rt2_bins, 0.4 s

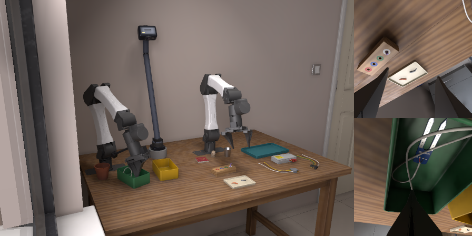R 277 -211 42, 30 24 -92, -69 73 -3, 0. L 347 299 125, 36 -8 -93, 74 63 23, 75. Camera 1452 -561 608, -88 41 -24, 42 91 0

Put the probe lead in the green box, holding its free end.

0 129 129 126 109 112 172 255 128 128 128 128 128 128 0
